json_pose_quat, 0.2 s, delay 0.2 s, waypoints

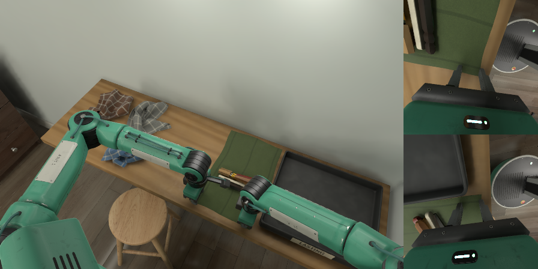R 494 -184 13, 0 0 -100, -100 -2 0, 40. L 493 1 15, 0 0 -100, -100 0 0, 41. Base. Camera 133 -191 927, 53 26 -80, 44 -90 0
{"right": {"position": [0.494, -0.184, 0.013], "rotation": [0.001, -0.715, 0.699, -0.002], "gripper": 0.040}, "left": {"position": [0.493, 0.001, 0.015], "rotation": [0.002, 0.709, -0.706, 0.002], "gripper": 0.041}, "base": [0.000, 0.000, 0.000]}

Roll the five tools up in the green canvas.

{"right": {"position": [0.494, -0.184, 0.011], "rotation": [0.001, -0.714, 0.700, -0.001], "gripper": 0.033}, "left": {"position": [0.493, 0.001, 0.013], "gripper": 0.035}, "base": [0.000, -0.001, 0.000]}
